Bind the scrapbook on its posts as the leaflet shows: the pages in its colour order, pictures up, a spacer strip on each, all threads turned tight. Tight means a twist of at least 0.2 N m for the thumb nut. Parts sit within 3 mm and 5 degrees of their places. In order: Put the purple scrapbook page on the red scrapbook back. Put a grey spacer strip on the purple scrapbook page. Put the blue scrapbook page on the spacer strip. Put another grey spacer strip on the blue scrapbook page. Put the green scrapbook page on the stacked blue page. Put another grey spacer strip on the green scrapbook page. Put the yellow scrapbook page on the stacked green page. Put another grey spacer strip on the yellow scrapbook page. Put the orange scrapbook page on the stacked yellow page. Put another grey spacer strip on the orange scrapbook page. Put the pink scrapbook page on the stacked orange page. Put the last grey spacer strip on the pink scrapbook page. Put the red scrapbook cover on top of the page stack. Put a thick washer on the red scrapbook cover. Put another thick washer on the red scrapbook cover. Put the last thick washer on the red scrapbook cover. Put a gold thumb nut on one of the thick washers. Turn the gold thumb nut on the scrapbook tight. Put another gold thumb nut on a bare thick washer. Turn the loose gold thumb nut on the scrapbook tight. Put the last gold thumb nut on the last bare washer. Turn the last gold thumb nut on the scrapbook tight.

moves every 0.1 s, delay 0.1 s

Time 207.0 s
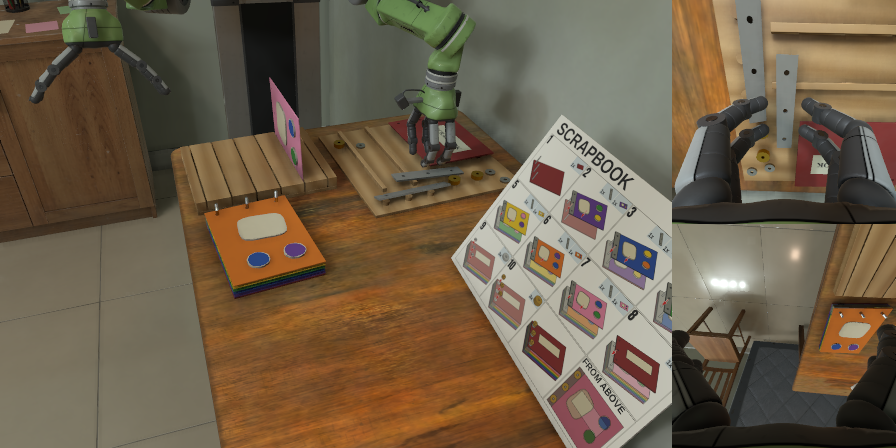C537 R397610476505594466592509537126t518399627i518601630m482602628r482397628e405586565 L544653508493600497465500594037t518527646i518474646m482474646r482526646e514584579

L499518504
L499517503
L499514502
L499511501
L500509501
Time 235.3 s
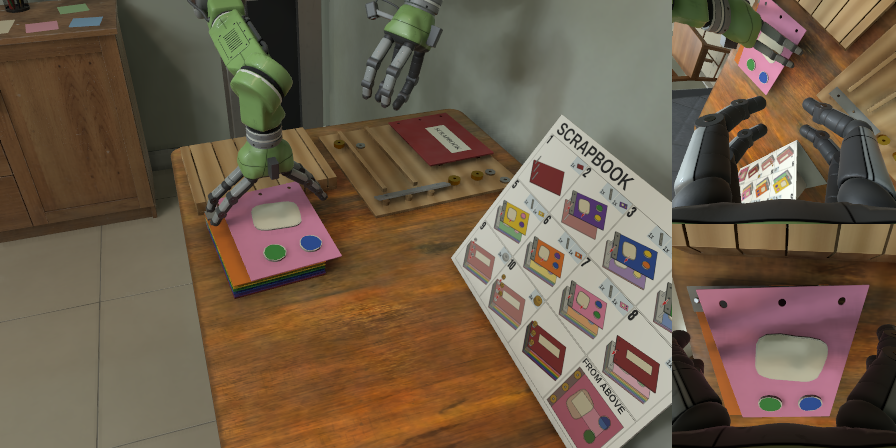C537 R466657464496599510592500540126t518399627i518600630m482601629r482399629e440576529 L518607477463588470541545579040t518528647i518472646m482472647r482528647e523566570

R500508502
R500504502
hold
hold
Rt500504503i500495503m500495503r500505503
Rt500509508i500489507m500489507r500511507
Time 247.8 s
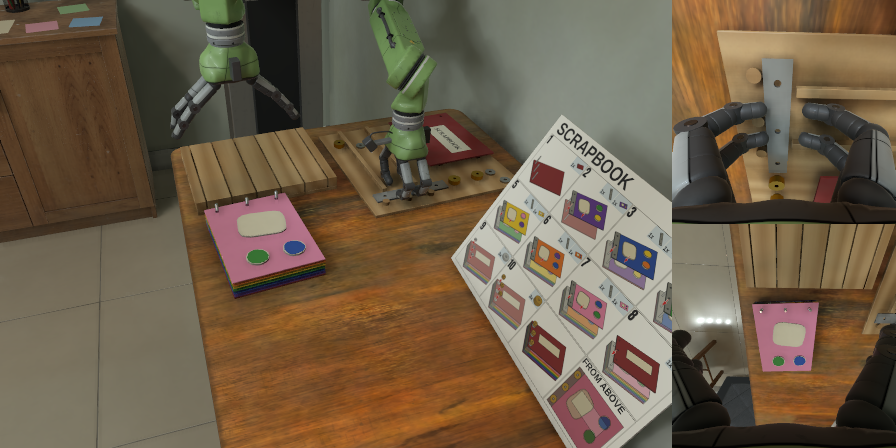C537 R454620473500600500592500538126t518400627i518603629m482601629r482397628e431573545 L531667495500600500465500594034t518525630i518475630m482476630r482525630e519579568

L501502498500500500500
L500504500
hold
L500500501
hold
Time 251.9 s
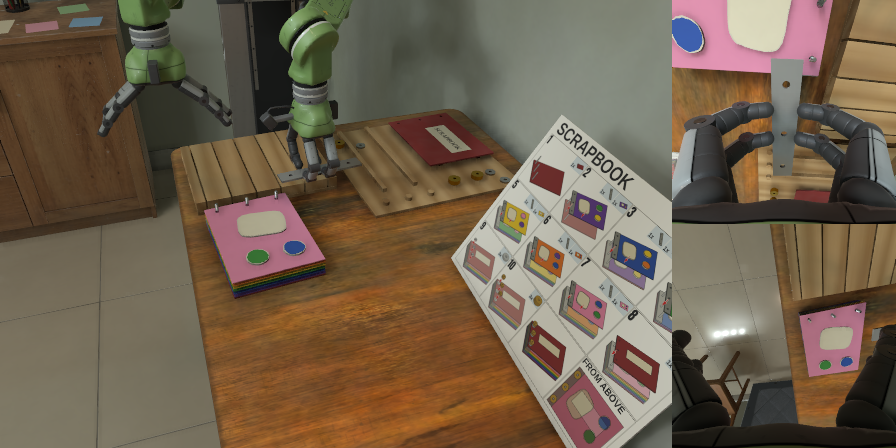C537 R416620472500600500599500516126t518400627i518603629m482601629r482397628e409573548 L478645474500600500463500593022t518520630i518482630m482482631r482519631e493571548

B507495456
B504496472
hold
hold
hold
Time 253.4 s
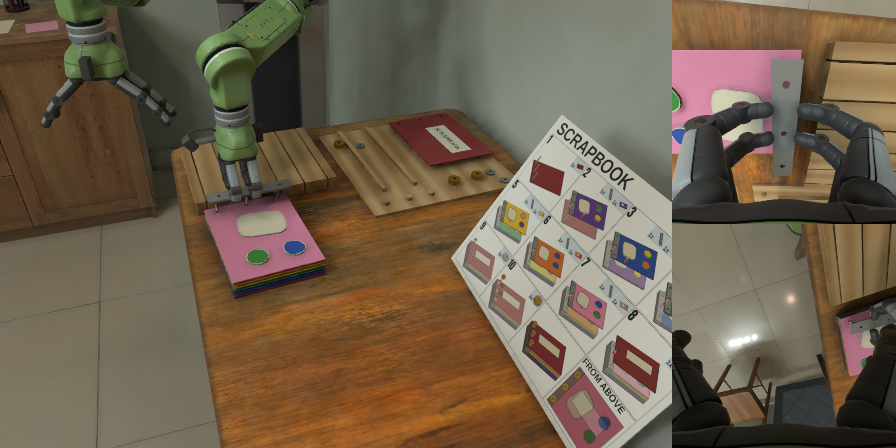C537 R399620475500600500600500505126t518400627i518603629m482601629r482397628e402573551 L452654471501600500462500593022t518520630i518482630m482482631r482519631e481574540

hold
L501499501499500501500
hold
hold
hold
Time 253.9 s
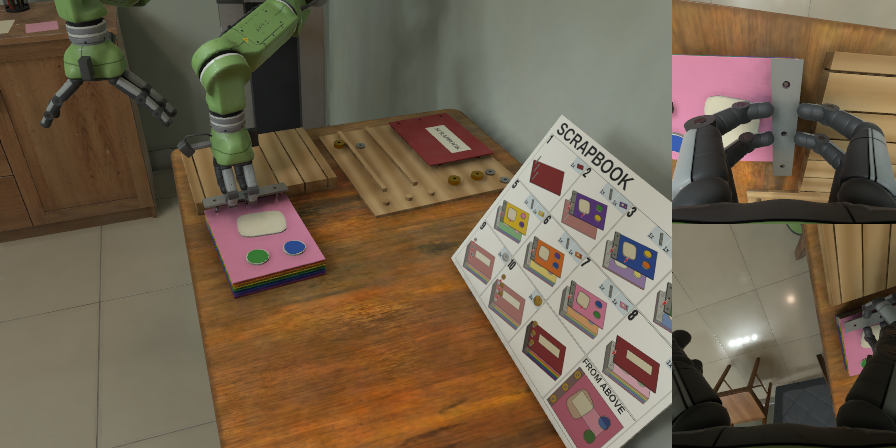C537 R399620475500600500600500505126t518400627i518603629m482601629r482397628e402573551 L451655471500600500461500592022t518520630i518482630m482482631r482519631e481574540

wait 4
L501500502
L502501502501499499500
L501501502
L501502501
L501504502
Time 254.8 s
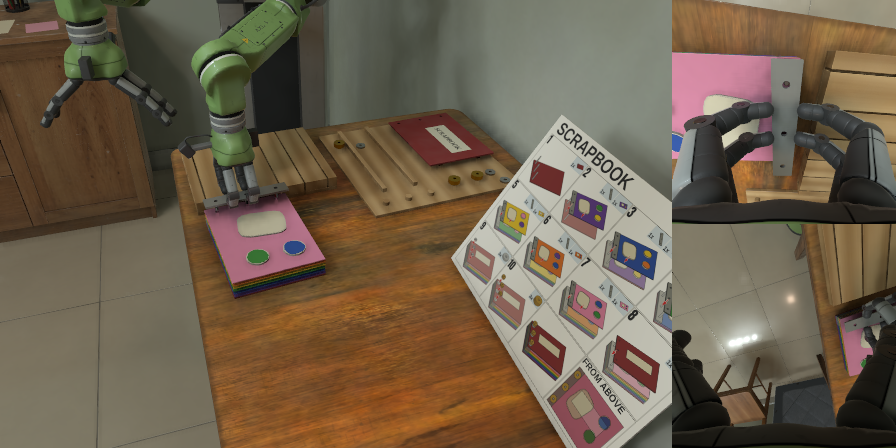C537 R399620475500600500600500505126t518400627i518603629m482601629r482397628e402573551 L451656471501600500460500592022t518520630i518482630m482482631r482519631e481574540

L501503501
L501503501
L501504501
L501506501
L500506501
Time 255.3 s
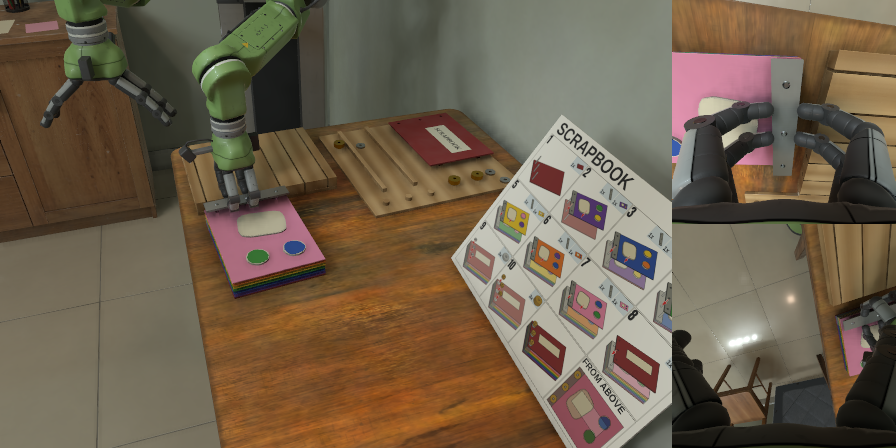C537 R399620475500600500600500505126t518400627i518603629m482601629r482397628e402573551 L451658471501600501460500592022t518520630i518482630m482482631r482519631e480575539

L500505501
L500503501
hold
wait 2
Lt500498499i500504498m500504498r500495497
Lt500500501i500501500m500501500r500499500
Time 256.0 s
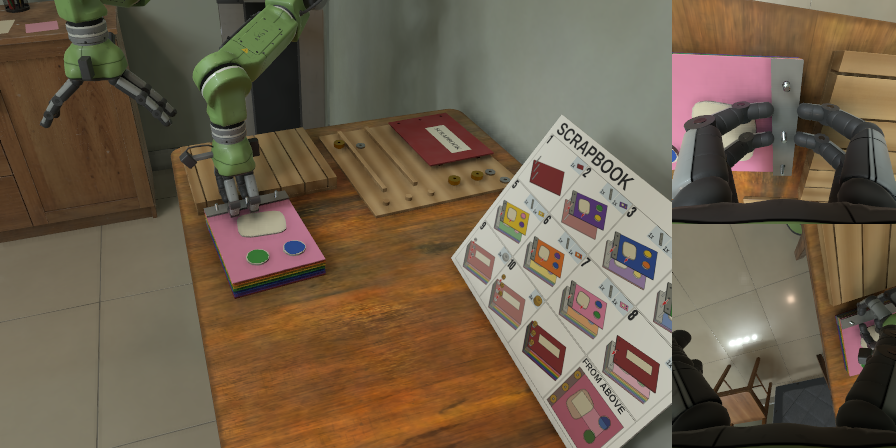C537 R399620475500600500600500505126t518400627i518603629m482601629r482397628e402573551 L451661471501600501460500592022t518520630i518482630m482482631r482519631e480575539

Lt500501500i500499500m500499500r500501500
Lt500502500i500498500m500498500r500502500
Lt500503500i500497500m500497500r500503500
Li500495500m500495500r500504500
hold
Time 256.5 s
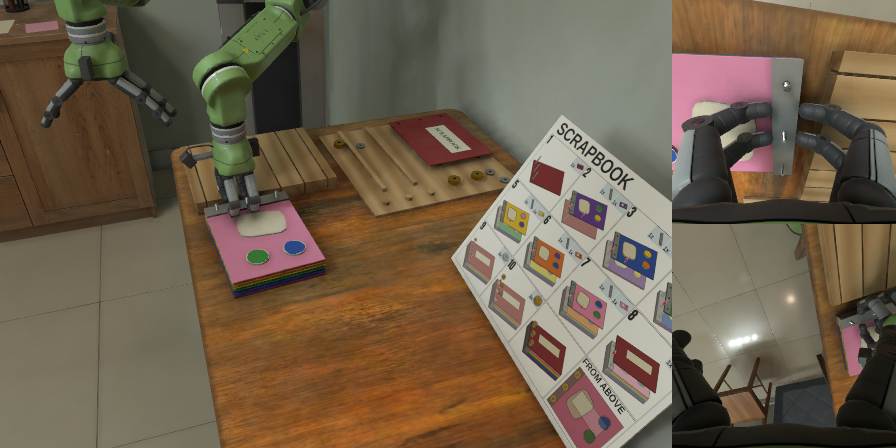C537 R399620475500600500600500505126t518400627i518603629m482601629r482397628e402573551 L451661471501600501460500592027t518522630i518480631m482480631r482521631e480575539

hold
Lm500499500
hold
L501495501
L501487502
L501480502
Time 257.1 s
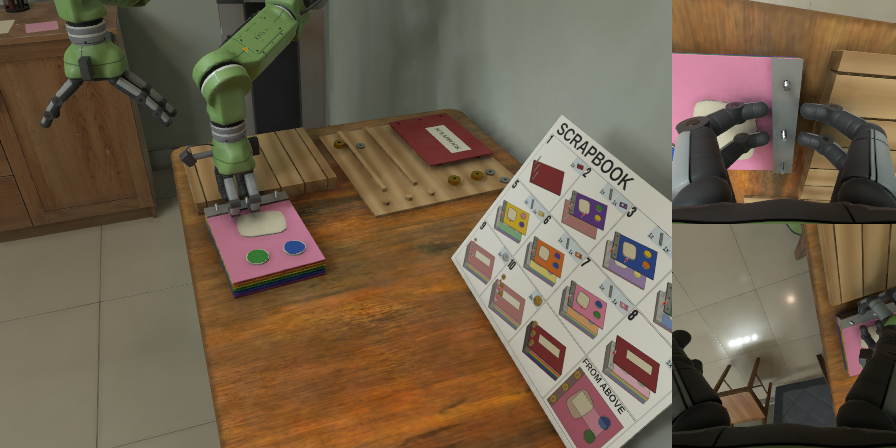C537 R399620475500600500600500505126t518400627i518603629m482601629r482397628e402573551 L451659471501600501460500592031t518523630i518476631m482476631r482524631e480575539

L501474501
L501475501
L500479501
L500487501
hold
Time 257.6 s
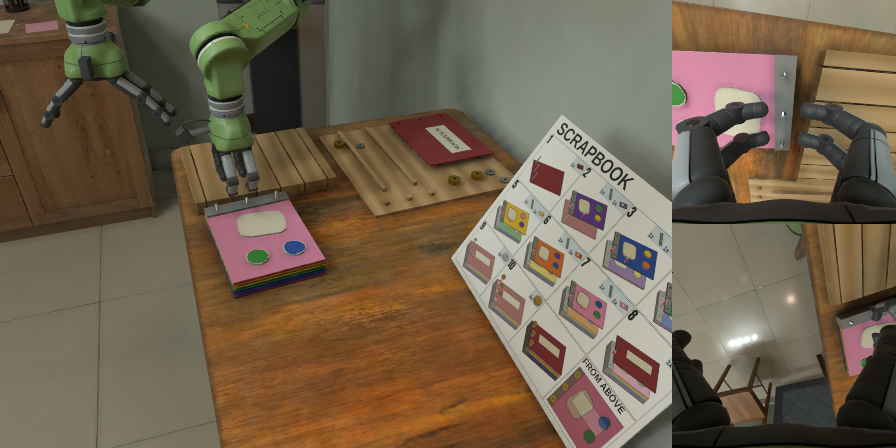C537 R399620475500600500600500505126t518400627i518603629m482601629r482397628e402573551 L451648471501600500460500592031t518523630i518476631m482476631r482524631e481572541

hold
L501499501
hold
Lt500504503i500497503m500497503r500503502
Lt500521510i500479511m500479511r500521510
Lt500549509i500449510m500449510r500550510
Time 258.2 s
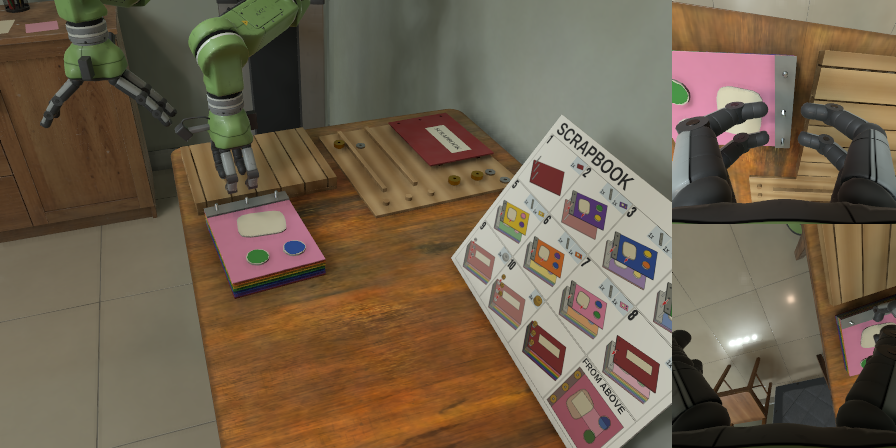C537 R399620475500600500600500505126t518400627i518603629m482601629r482397628e402573551 L451647471501600501460500592035t518525632i518475632m482475632r482525632e481571541

Lt500563498i500431498m500431498r500568498
Lt500556488i500441487m500441487r500559487
Lt500532487
Lt500514492i500486491
hold
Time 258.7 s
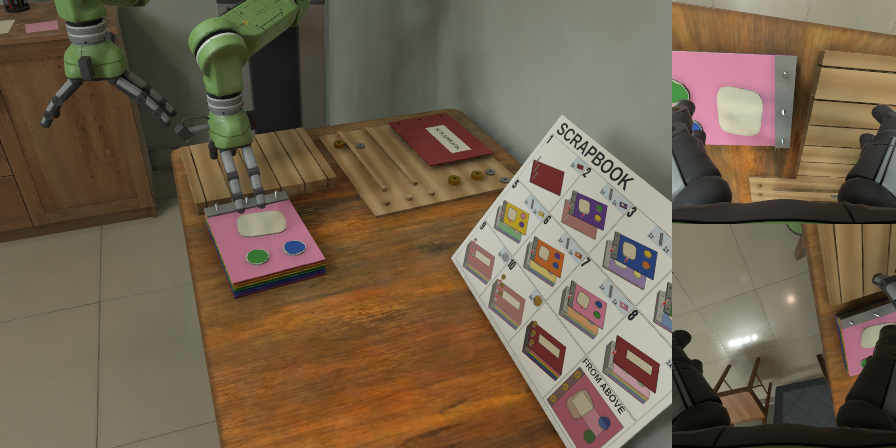C537 R399620475500600500600500505126t518400627i518603629m482601629r482397628e402573551 L451647471501600501460500592126t518598629i518401631m482400630r482598631e481571541

Li500497498
L506499504500502500500
L515499509500505500500
L526499517500509500500
L536499523500512500500
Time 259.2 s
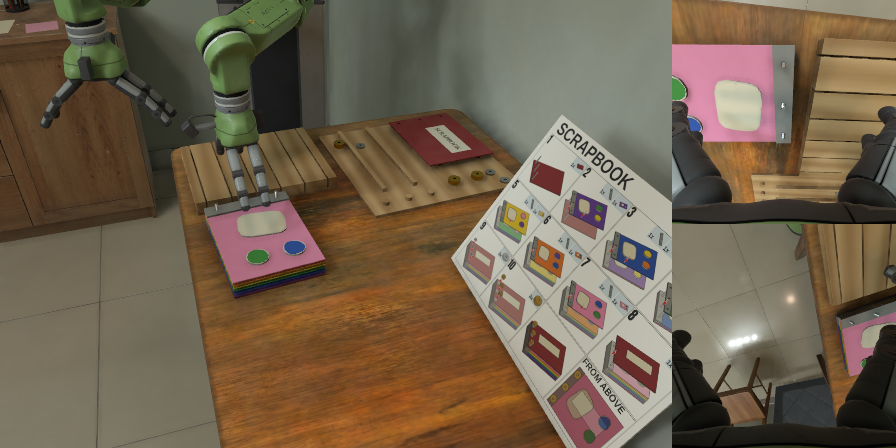C537 R399620475500600500600500505126t518400627i518603629m482601629r482397628e402573551 L455647473501600501465500594126t518601627i518397628m482400630r482599631e483572543

L544499527500515500500
L547499529500516500500
L549500529501516500500
L551500527501517499500
L552500524501517499500
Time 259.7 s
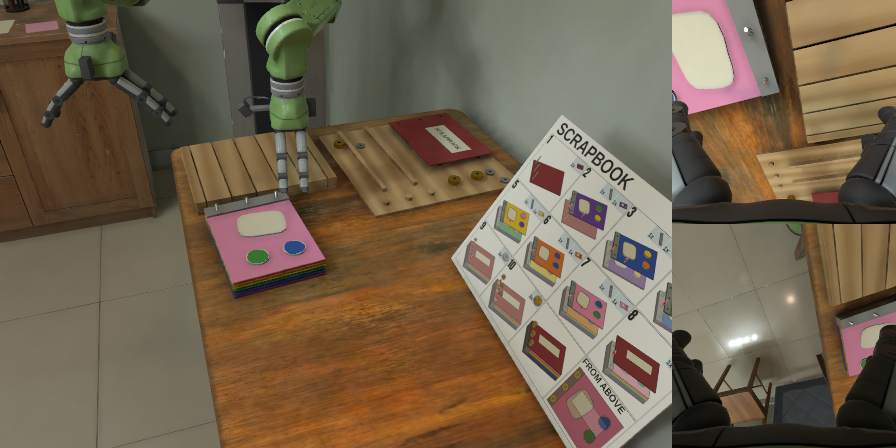C537 R399620475500600500600500505126t518400627i518603629m482601629r482397628e402573551 L481647489500600500495500600126t518601627i518397628m482400630r482599631e497578564

L553500522501516499500
L553499519501516499500
L555499516500516499500
L556499513500515500500
L556499511501514499500
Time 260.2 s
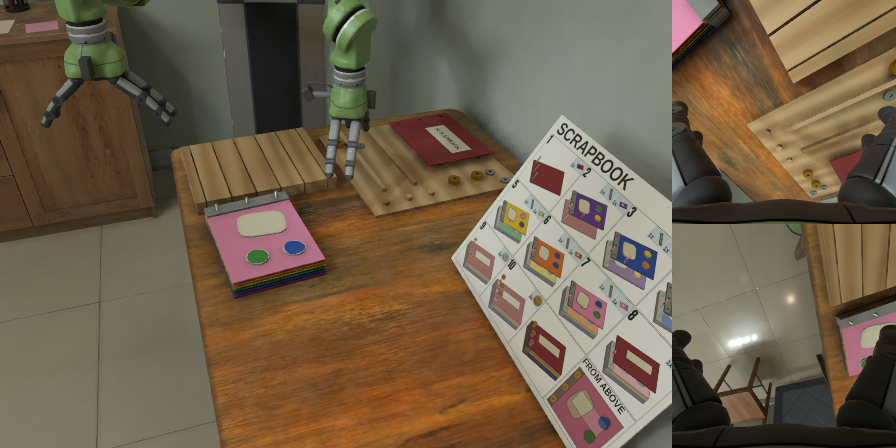C537 R399620475500600500600500505126t518400627i518603629m482601629r482397628e402573550 L506646497500600499521501598126t518601627i518397628m482400630r482599631e502579574

L556499510501515499500
L555499512500515499500
L555499516500515499500
L554499519500515499500
L552498523500515499500
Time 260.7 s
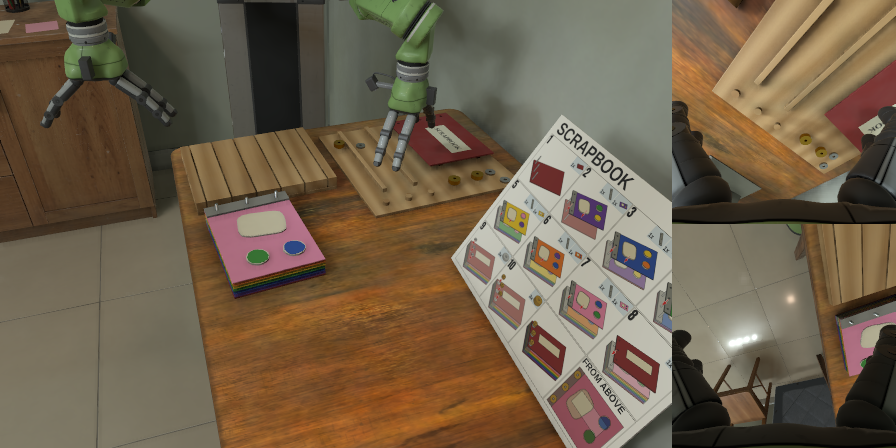C537 R399620475500600500600500505126t518400627i518603629m482601629r482397628e402573550 L535646504500600500547500588126t518601627i518397628m482400630r482599631e507581576

L551498526500515499500
L549499530500515499500
L547499532500514499500
L543499536501515499500
L537499541500516499500
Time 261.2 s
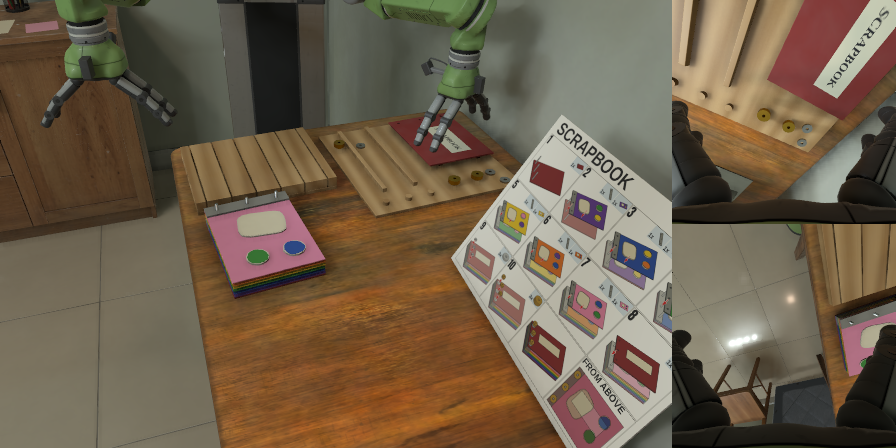C537 R399620475500600500600500505126t518400627i518603629m482601629r482397628e402573550 L563645521499600500571501570126t518601627i518397628m482400630r482599631e512583579

L523501547500517499500
L505502553501517499500
L487502553501516499500
L474502550501514499500
L469504546501513499500
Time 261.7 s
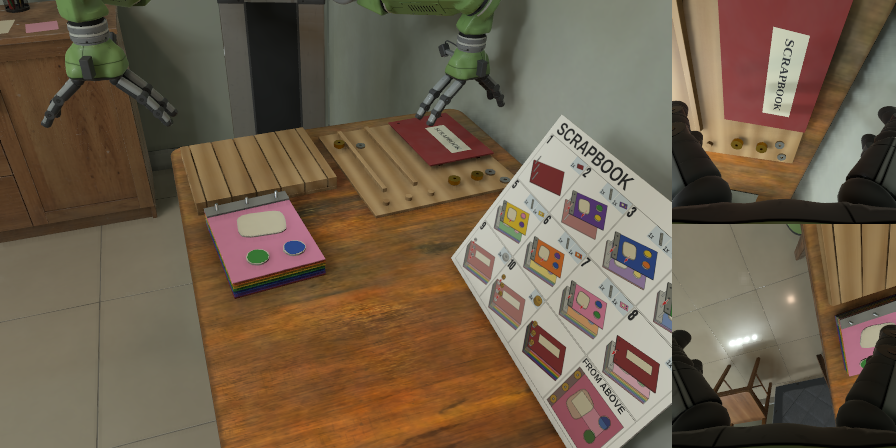C537 R399620475500600500600500505126t518400627i518603629m482601629r482397628e402573550 L565646544500600499587501549126t518601627i518397628m482400630r482599631e504585588

L470507540501511500500
L478511530501508500500
L488515517
L496514507500502501500
hold
